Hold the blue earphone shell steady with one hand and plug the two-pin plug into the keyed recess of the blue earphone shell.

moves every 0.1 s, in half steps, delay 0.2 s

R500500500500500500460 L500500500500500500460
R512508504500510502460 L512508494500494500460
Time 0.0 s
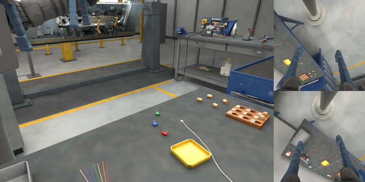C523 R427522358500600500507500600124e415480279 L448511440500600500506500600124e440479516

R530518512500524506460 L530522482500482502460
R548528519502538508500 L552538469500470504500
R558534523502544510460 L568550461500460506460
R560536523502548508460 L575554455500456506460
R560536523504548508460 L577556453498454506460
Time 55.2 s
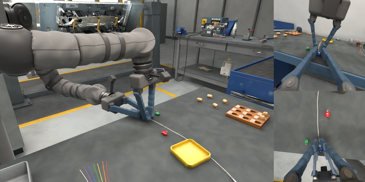C523 R511587395511599494439502421004e440516346 L506583399577500436436500423014e389588490

R506500496
R506500496
R506500496
R504500496
hold
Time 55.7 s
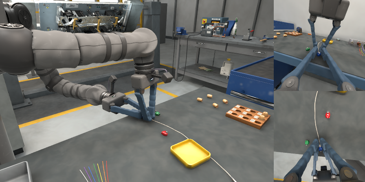C523 R512587395510599495439502421004e439516347 L507583398577500437437500423014e389588489

hold
hold
R500502500 L498502502e494504494
R498504500 L498504502
hold
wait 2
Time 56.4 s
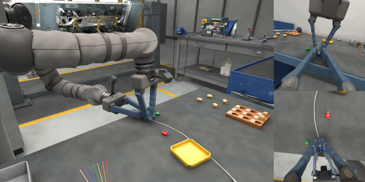C523 R512587395510599495439502421004e439516347 L507583398577500437437500423014e389588488

hold
R500500500500500500512 L500500500500500500520
hold
hold
hold
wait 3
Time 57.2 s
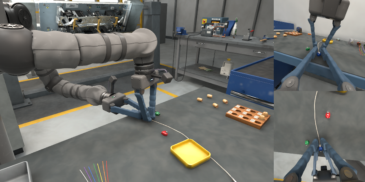C523 R512587395510599495439502421015e439516347 L507583398577500437437500423014e389589488

hold
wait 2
R500496498 L496496502
R504488496 L490492508e484504498
R506474492 L482486516
R510458492 L472480524
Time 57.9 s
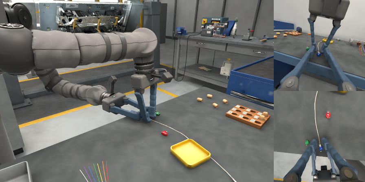C523 R512587395510599495439502421018e440516347 L507583398577500437437500423034e388589488

R512444490 L462476532
R514434490 L452470539
R514430490 L448468543
R512432490 L448468543
R510446492 L460476532
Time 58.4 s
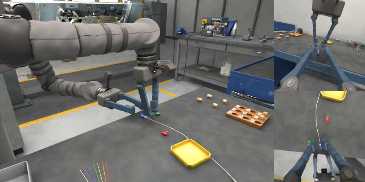C523 R514577393510599495439502421018e440509347 L500578404577500437437500423034e379588492

L476486518
R502486498
L498498502
hold
R500500500
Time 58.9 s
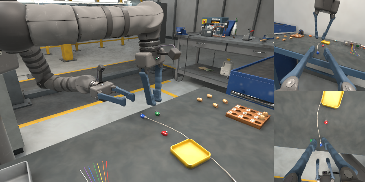C523 R515568392510599495439502421018e440505348 L494575409577500437437500423034e374586496

hold
hold
hold
hold
hold
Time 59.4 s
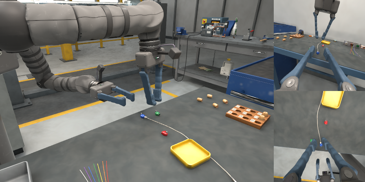C523 R515568392510599495439502421018e440504348 L494575409577500437437500423034e374586496

hold
hold
hold
hold
hold
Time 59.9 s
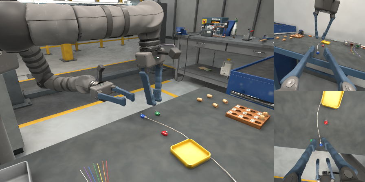C523 R515568392510599495439502421018e440504348 L494575409577500437437500423034e374586496

done
